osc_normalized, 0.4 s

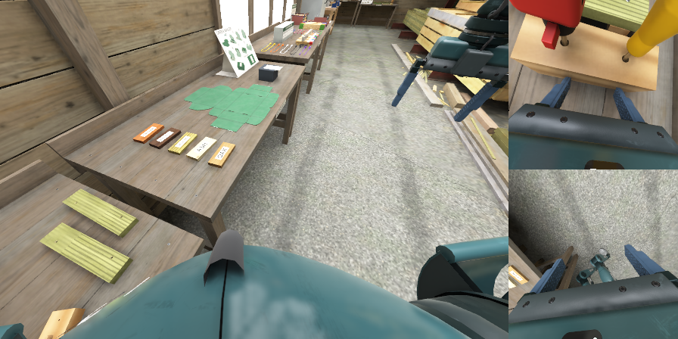R 421 -444 316, 1 1 -100, -64 -77 -1, 110. L 137 760 35, -49 32 -81, 51 86 3, 79. Base. Camera 108 -10 503, 67 -8 -73, -12 -99 0

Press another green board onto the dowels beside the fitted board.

[0.000, 0.000, 0.000, 0.000, 0.000, 0.000, -1.00, 0.083, -0.044, 0.051, 0.000, 0.000, 0.000, -0.44, 0.000, 0.000, 0.000]
